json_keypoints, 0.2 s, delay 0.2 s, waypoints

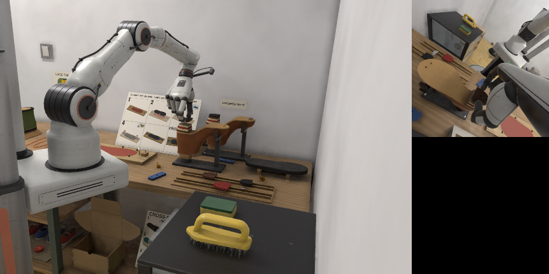R 634 154 208, 10 -2 -100, -87 -48 -8, 21, tips 24 38 154, 24 97 157, 9 64 88, -14 61 79, -31 59 72. Base. Camera -328 -963 577, 67 69 -29, 72 -69 5
{"arm": {"points": [622.3, 155.8, 326.9, 651.6, 163.9, 209.1, 615.8, 144.1, 205.9], "thumb": [23.8, 38.2, 154.5], "index": [23.6, 97.1, 157.1], "middle": [8.9, 64.0, 88.5], "ring": [-14.2, 61.0, 79.2], "little": [-31.1, 59.3, 71.7]}, "base": [0.0, 0.0, 0.000]}

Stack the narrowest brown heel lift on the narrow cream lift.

{"arm": {"points": [620.0, 155.7, 319.2, 644.6, 160.0, 201.2, 622.2, 147.6, 198.9], "thumb": [24.5, 44.1, 152.3], "index": [23.9, 92.0, 155.8], "middle": [8.9, 62.7, 89.5], "ring": [-14.5, 60.7, 79.3], "little": [-30.4, 59.3, 71.7]}, "base": [-0.2, -0.2, 0.000]}
